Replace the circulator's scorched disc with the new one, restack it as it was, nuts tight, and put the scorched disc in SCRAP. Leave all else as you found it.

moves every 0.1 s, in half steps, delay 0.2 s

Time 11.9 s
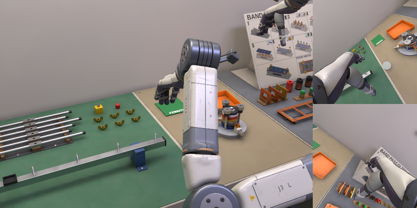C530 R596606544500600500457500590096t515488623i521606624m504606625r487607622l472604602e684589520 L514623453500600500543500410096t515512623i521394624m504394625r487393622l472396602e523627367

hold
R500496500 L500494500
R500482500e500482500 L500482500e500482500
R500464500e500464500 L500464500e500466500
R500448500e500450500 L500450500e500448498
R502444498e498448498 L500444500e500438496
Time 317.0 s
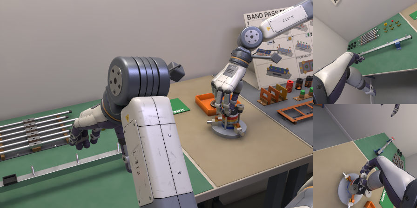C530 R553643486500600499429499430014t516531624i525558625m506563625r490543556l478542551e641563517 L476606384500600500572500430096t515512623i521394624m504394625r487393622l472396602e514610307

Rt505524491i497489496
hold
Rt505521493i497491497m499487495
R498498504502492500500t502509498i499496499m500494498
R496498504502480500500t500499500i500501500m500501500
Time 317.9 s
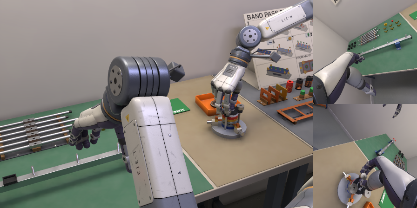C530 R553643486500600500437500422018t516529624i525560626m506564626r490543556l478542551e640565517 L476606384500600500572500430096t515512623i521394624m504394625r487393622l472396602e514610307

R498502500500418500500t499498500i499507499r500499505l501498506
R500502498500426500500t499501500i499502500r500499503
R500502498500450500500i500499500r500500502l500500503
R500502500500476498500r500500502l500500502
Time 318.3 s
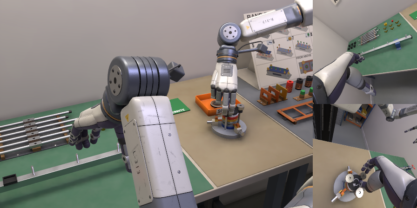C530 R552643487500600500489500401030t516524624i524570625m506569625r490541561l478540554e629574517 L476606385500600500572500430096t515512623i521394624m504394625r487393622l472396602e514610307

Rr500500502l500500502
R500500500500500500500r500500502
Rr500500502
Rr500500502
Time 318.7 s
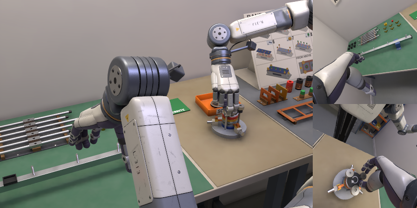C530 R552643486500600500512500401028t515525624i524569625m506568625r490541563l478540558e623576515 L476606385500600500572500430096t515512623i521394624m504394625r487393622l472396602e514610307

Rt500504500i500496500m500496500r500499502
R500500500500502500500
hold
R502500500500504500500t500503500i500496500m500496500
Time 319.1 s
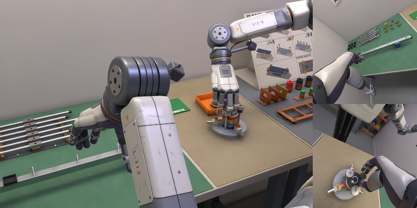C530 R552643486500600500512500401025t515527624i524567625m506567625r490540566l478540559e623576515 L476606385500600500572500430096t515512623i521394624m504394625r487393622l472396602e514610307

Rt500504500i500496500m500496500
R500500498500504500500t500499500m500499500
R500500498500506500500i499496500m500501500
R500500500500516500500t500504499i499499500m500498499
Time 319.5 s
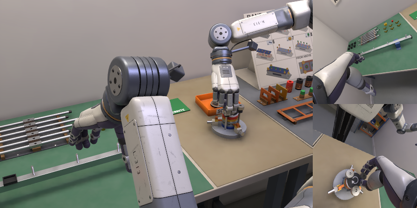C530 R552643486500600500510500400019t515529624i524563625m506563625r490540566l478540559e624576515 L476606385500600500572500430096t515512623i521394624m504394625r487393622l472396602e514610307

R500500502500532500500t501515496i499496499m500494498r500501498l501500499
R500500502500558500500t502519495i499495498m500492497r500500497l501500497
R500500500500574500500t502513497i499495498m500494498
R500500500500576500500t503514496i499494498m500493498r500500497
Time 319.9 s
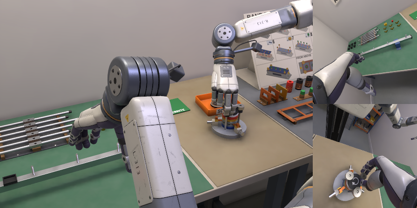C530 R552643486500600500493500400017t514530624i524562625m506563625r490540565l479540559e627575516 L476606385500600500572500430096t515512623i521394624m504394625r487393622l472396602e514610307

R498500498500564502500t506516495i498492498m500492497r500500497l500500498
R498500498500548502500t508519494i498491497m500490496l500500498e530470497
R500500500500534500500t509522493i498490497m499490496r500500497l500500498
R500500498500528500500t510524491i498489496m499489495l500501498
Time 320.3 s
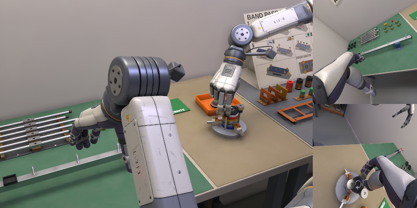C530 R552643486500600500448500415015t510531624i524561625m506562625r490540562l479540556e638570518 L476606385500600500572500430096t515512623i521394624m504394625r487393622l472396602e514610307

R500500500500494500500t511524491r500501497l500501498
Rt512524491l500501498
R500500498t513523491r500501498l500501498
hold
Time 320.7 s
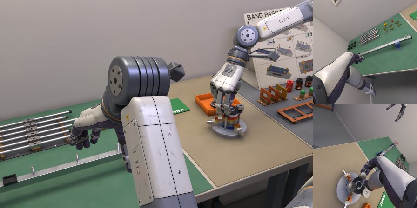C530 R552643486500600500441500419014t510532623i525561625m506561625r490540559l479541553e640566518 L476606385500600500572500430096t515512623i521394624m504394625r487393622l472396602e514610307

hold
R502498498t509517495i498492497m500493497r500501499
Rt503505499i499498499m500498499r500501500
Rt500499500i500501500m500501500r500500501
Rt500497500i500503500m500503500r500499501
R500498498t501495500i500505500m500505500l500500501
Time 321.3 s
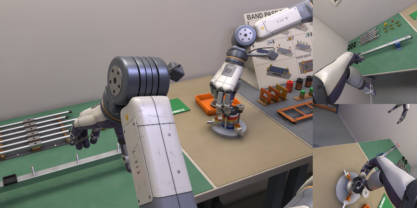C530 R552643487500600500443500418015t511532624i525562625m506562625r490542557l478542551e639568518 L476606385500600500572500430096t515512623i521394624m504394625r487393622l472396602e514610307

Rt504495500i500506500m500506500r500500503l500499501
Rt505495500i499504500m500504500r500500504l500498505
Rt504498500r500499503l500499504
R500490502r500500502
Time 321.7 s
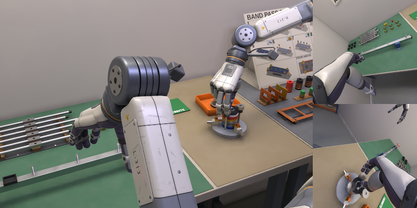C530 R552643486500600500443500418025t511527624i525566625m506567625r491541558l478541552e639567518 L476606385500600500572500430096t515512623i521394624m504394625r487393622l472396602e514610307

R500470500r500500502l500500502
R502454502500482500500t500501501r500500502
R504450502500448500500l500500502
R506458502500418500500r499500502
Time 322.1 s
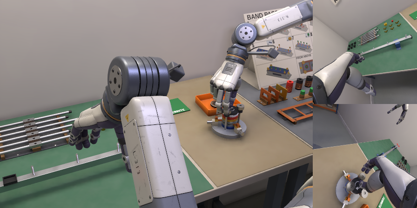C530 R552640486500600500443500418029t515525624i524568625m506569625r491541562l478540556e640566518 L476606385500600500572500430096t515512623i521394624m504394625r487393622l472396602e514610307

R506472504500402500500r499500503l501499502
R506482504500394500500r500500502
R508488502500392498500
R508492502500392498500e416508462
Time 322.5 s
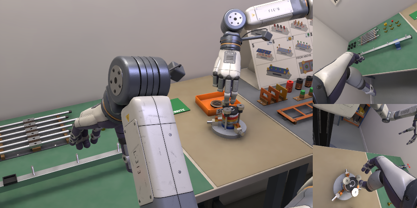C530 R553632487499600500478500402028t515525625i524568625m506569625r490540564l478540558e632569517 L476606385500600500572500430096t515512623i521394624m504394625r487393622l472396602e514610307

R508494502500392498500
R508496502500390500500
R508496502502390500500
R508496504502392500500e460482464
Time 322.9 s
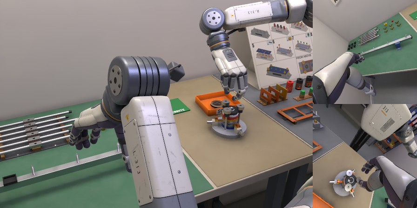C530 R555630488499600499550500413028t515525625i524568625m506569625r490540566l479539559e617572510 L476606385500600500572500430096t515512623i521394624m504394625r487393622l472396602e514610307

R508498504502392498500e472462461
R508498502502392498500e484444459
R508498502502392498500e497448470
R508498504500392500500e511442475
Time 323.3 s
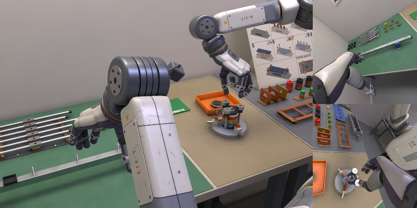C530 R557629489499600499598501481028t515525625i524568625m506569625r490540566l479539559e609569503 L476606385500600500572500430096t515512623i521394624m504394625r487393622l472396602e514610307

R508500504500392500500e523450487
R508500504500394500500e534462504
R508502502500392500500e543474516
R508502504500392500500
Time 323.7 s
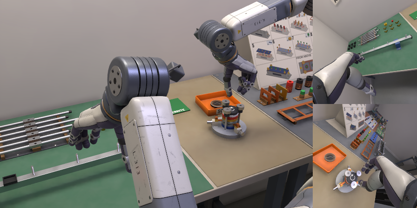C530 R558629489500600500585500553028t515525625i524568625m506569625r490540566l479539559e610557498 L476606385500600500572500430096t515512623i521394624m504394625r487393622l472396602e514610307

R508502504500394500500
R508502504500394500500
R510504502500392500500
R510504502500392500500
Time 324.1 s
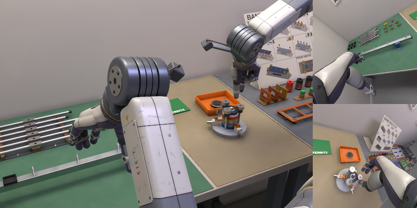C530 R560629490500600500526500597028t515525625i524568625m506569625r490540566l479539559e621554503 L476606385500600500572500430096t515512623i521394624m504394625r487393622l472396602e514610307

R508506504500394500500
R508508504500394500500
R508512504500392500500
R510516506500394500500
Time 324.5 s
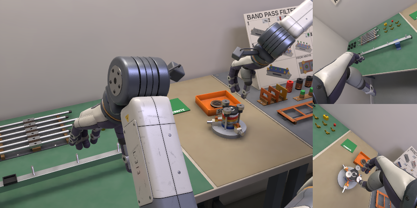C530 R561630490500600500453500588028t515525625i524568625m506569625r490540566l479539559e639557513 L476606385500600500572500430096t515512623i521394624m504394625r487393622l472396602e514610307

R508522506500400500500
R506528504498420502500e557542517
R504536504498446502500
R502530504500470500500
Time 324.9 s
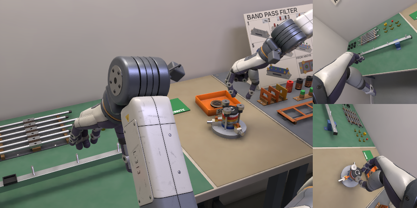C530 R563633491501600501406500534028t515525625i524568625m506569625r490540566l479539559e658567520 L476606385500600500572500430096t515512623i521394624m504394625r487393622l472396602e514610307

R500518502500486500500
hold
R500502500
hold
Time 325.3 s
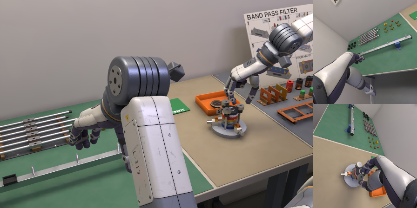C530 R563638492500600501400500507028t515525625i524568625m506569625r490540566l479539559e663572522 L476606385500600500572500430096t515512623i521394624m504394625r487393622l472396602e514610307

hold
R502506500
R502514500498502498500
R502520500
R500522500
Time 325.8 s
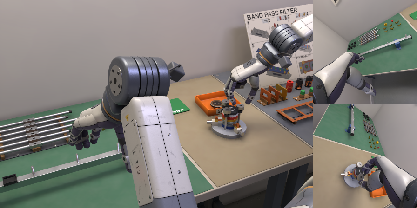C530 R563639492500600501400500507028t515525625i524568625m506569625r490540566l479539559e663572522 L476606385500600500572500430096t515512623i521394624m504394625r487393622l472396602e514610307

hold
R500506498
hold
hold
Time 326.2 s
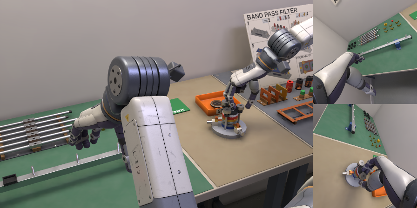C530 R564643492501600500400501508028t515525625i524568625m506569625r490540566l479539559e662574523 L476606385500600500572500430096t515512623i521394624m504394625r487393622l472396602e514610307

hold
R500500502t500506500i500496501m500496501
R500502502500502500500
Rt500506500i500495500m500495500
R498502500500502500500t500500499i500493500m500494500
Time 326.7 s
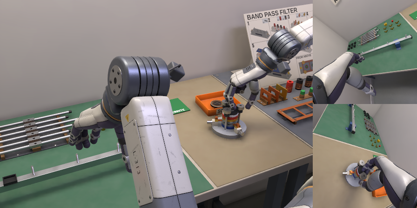C530 R564643492501600500400501508027t515526625i524568625m506568625r490540566l479539559e662574523 L476606385500600500572500430096t515512623i521394624m504394625r487393622l472396602e514610307

R498500500500502500500i500495500m500494500
R498500500500506500500t500502499i500498499m500499499
R500500500500514500500t501514497i499496498m500497498r500500499l500500499
R502500500500526500500t503524493i498492496m500494496r500500497l500500497
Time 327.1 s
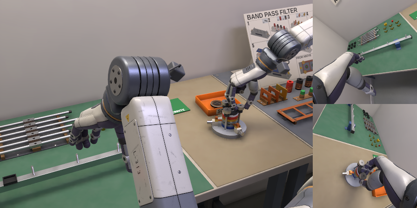C530 R563643492500600500400500510019t515528624i524563626m506562626r490540566l479539559e661574523 L476606385500600500572500430096t515512623i521394624m504394625r487393622l472396602e514610307

R502500500500548500500t504529490i498488496m499490495l501500497
R498500500500572500500t504526490m499489495r500500497e452482494
R498500500500592500500t504525491i498486496r500500497l501501497
R498500502500604500500
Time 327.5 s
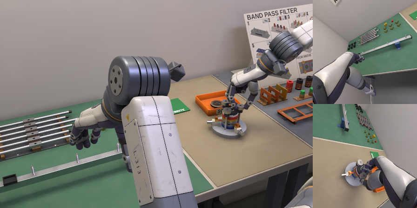C530 R564643492501600499404501528016t514532624i524563625m506562625r490540563l479539557e659574523 L476606385500600500572500430096t515512623i521394624m504394625r487393622l472396602e514610307

R498500502502606500500r500500497e393476475
R498500502502608500500t506525490r500500497l500500498
R498500502500608498500
R498500502500608498500
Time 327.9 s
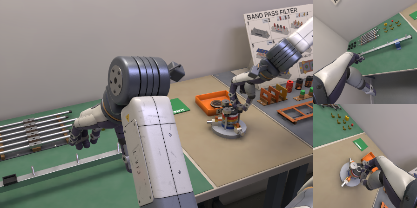C530 R564643492499600499442501581015t513531624i524562626m506562625r491540560l479540554e643570520 L476606384500600500572500430096t515512623i521394624m504394625r487393622l472396602e514610307

R500500502500608498500r499501498l500501498e416488458
R500500502500608498500e425464446
R500500502500608498500e436466449
R500500502500610498500e448484459
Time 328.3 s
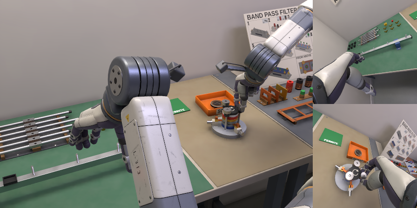C530 R564643492499600499513501599015t513531624i524562626m506561625r491540558l479540552e624568513 L476606385500600500572500430096t515512623i521394624m504394625r487393622l472396602e514610307

R500500502500608500500t507526490r500502499l500501500
R500500502498608500500e475514489
R502500502498610500500
R502500502498606500500
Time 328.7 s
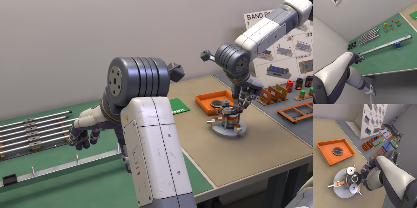C530 R563643492499600501576500565015t512531624i524562626m506562625r490541556l478541551e613565505 L476606384500600500572500430096t515512623i521394624m504394625r487393622l472396602e514610307

R502500502498598500500t509526491i497487495
R502500502498590500500
R502500502498584500500
R500500500498580500500e523506517
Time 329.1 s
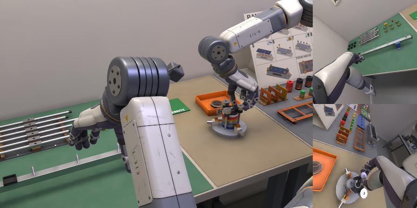C530 R563643492500600501600500498015t512531624i524561626m506562625r490543556l478542551e612569506 L475606385500600500572500430096t515512623i521394624m504394625r487393622l472396602e514610307

R500500500498562500500
R500500500498542502500
R502500500498532502500
R502500500500528500500
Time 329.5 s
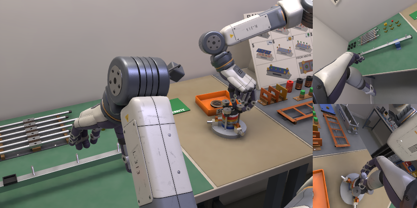C530 R563643492501600501586500449015t513531624i523561625m506562625r490543556l478542551e615571509 L476606385500600500572500430096t515512623i521394624m504394625r487393622l472396602e514610307

R500500500500528500500t510526490
R500500500500528500500
R502500500498528502500
R500500500500492500500
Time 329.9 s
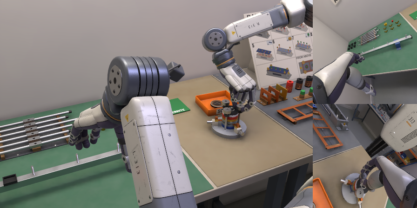C530 R563643492500600501574500433015t513531624i523562625m506562625r490543556l478542551e618571511 L476606385500600500572500430096t515512623i521394624m504394625r487393622l472396602e514610307

hold
hold
hold
hold
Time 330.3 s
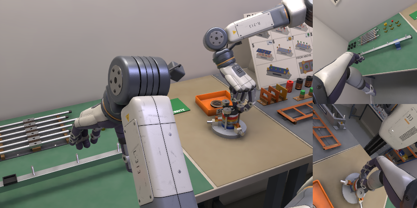C530 R563643492500600501572501431015t514531624i523562625m506561625r490543556l478542551e618571511 L476606385500600500572500430096t515512623i521394624m504394625r487393622l472396602e514610307

R502498500t505515496i499492498m500495498
Rt501501500i500499500m500499500
Rt500498500i500502500m500502500
Rt500496500i500504500m500504500
Rt501494500i500506500m500506500r500499502l500499501
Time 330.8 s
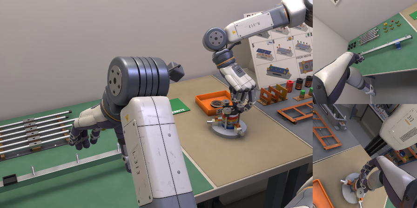C530 R563643492500600501573501432017t514530625i524563626m506562625r490543556l478542551e618571511 L476606385500600500572500430096t515512623i521394624m504394625r487393622l472396602e514610307

Rt502495499m500506500r500499504l501498503
Rt501497499m500503500l501498505
Rt501500500r500499506l500500504
R500488500500498500500t500501500i500500499l500499503
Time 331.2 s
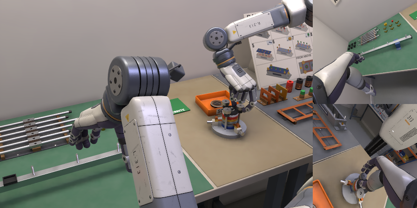C530 R564643492500600501573500432028t515525625i524568626m506568625r490542558l478541552e618571511 L476606385500600500572500430096t515512623i521394624m504394625r487393622l472396602e514610307

R500468500r500499505l500500502
R498454502500478500500m501500500r500500502l500500502
R494450504500444500500r500500502l500500502
R490460504500414500500e466478468
